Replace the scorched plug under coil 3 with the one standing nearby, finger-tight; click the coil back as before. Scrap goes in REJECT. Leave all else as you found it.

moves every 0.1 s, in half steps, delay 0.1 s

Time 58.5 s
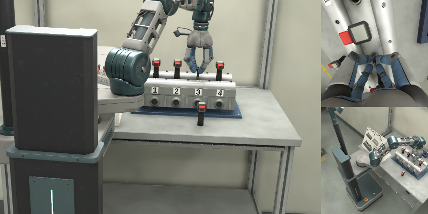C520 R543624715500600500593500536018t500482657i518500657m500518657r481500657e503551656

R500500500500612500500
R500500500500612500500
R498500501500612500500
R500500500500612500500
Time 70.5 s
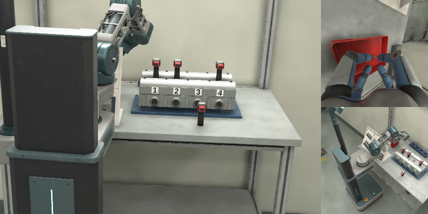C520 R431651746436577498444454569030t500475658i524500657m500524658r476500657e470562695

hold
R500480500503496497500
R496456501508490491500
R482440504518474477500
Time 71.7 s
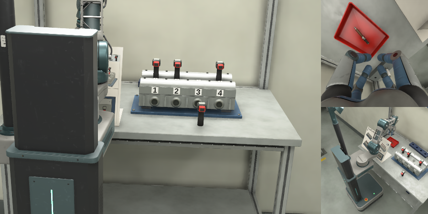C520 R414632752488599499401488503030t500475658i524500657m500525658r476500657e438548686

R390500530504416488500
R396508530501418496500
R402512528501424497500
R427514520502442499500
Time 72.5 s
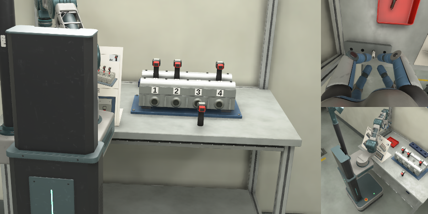C520 R380635761500600499437500422030t500475658i524500657m500525658r476500657e411564696

hold
hold
hold
R503516503
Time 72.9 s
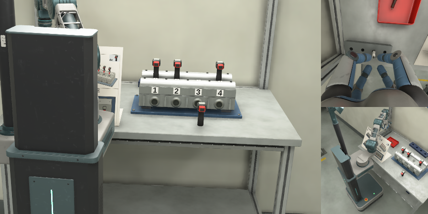C520 R380635761500600500437500422030t500475658i524500657m500525658r476500657e411564696

R506532504
R506544504
R501544502
R499536498
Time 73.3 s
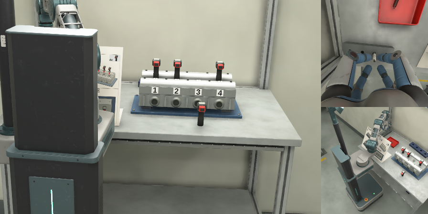C520 R381641761500600499437499422030t500475658i524500657m500525658r476500657e412566697

R499526498
R500514500
hold
hold
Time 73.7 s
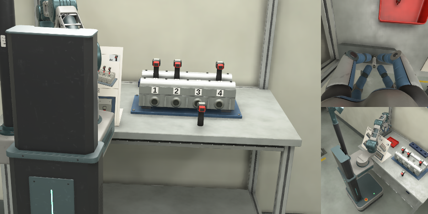C520 R380647761500600499437499422030t500475658i524500657m500525658r476500657e411568698

hold
Rt500505500i495500500m500494500r505500500
hold
Rt500505500i495500500m500494500r505500500
Rt500505500i495500500m500494500r505500500
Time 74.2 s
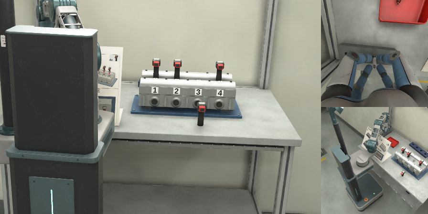C520 R380647761500600500437500422023t500479658i521500657m500521658r479500657e411568698

Rt500505500i495500500m500494500r505500500
Rt500505500i495500500m500494500r505500500
Rt500505500i495500500m500494500r505500500
Rt500505500i495500500m500494500r505500500
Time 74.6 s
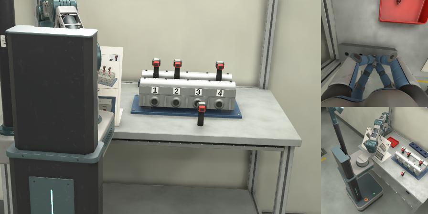C520 R380647761500600500437500422010t500485658i516500657m500514658r485500657e411568698

Rt500501500i495500500m500499499r503500500
Rt500507496i491500495m500489494r509500495
Rt500519488i474500482m500471480r527500482
Rt500528480i461500467m500458466r540500467
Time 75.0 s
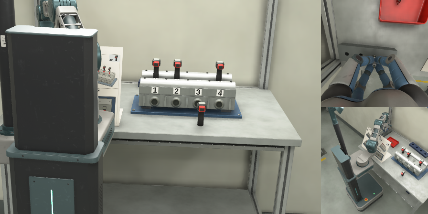C520 R380647761500600500437500422007t500487658i513500658m500513658r487500658e411568698

Rt500530478i459500463m500456461r542500463
Ri460500465
hold
Rm500457462
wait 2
R500498500
R500486500
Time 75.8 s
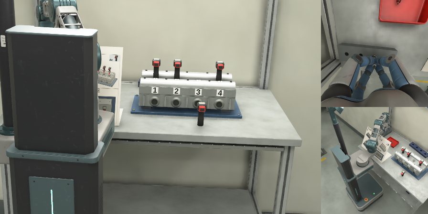C520 R380647761500600500437500422003t500489657i511500657m500511657r488500657e411568698

R500470500
R502454499
R502444499
R504432499500502500500
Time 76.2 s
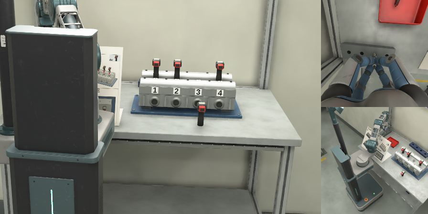C520 R381641761500600500437500422003t500489657i511500657m500511657r488500657e412566697

R511418496500506500500
R532410494500508500500
R555412488499508498500
R577428485499510498500
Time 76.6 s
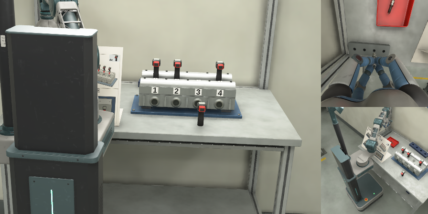C520 R383624761499600500434500425003t500489657i511500657m500511657r488500657e414561695

R592448480500510500500
R602466478500508500500e577464472
R606480477498508501500e582474475
R609492478498510501500e577474472
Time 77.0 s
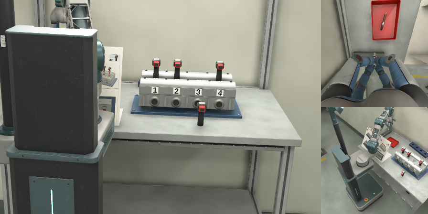C520 R402612757500600501429501429003t500489657i511500657m500511657r488500657e426552689

R608496477497510499500t500528480e570476468
R608496477499508498500e561478469
R611498478500508500500e561480469
R608498477500510500500
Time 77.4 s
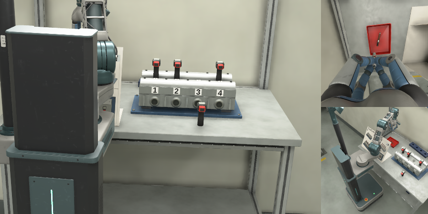C520 R426611753500600500425500434003t500489657i511500657m500511657r488500657e442547682

R608498477498510501500
R609496478500508500500
R611498478500508500500
R610498476500510500500
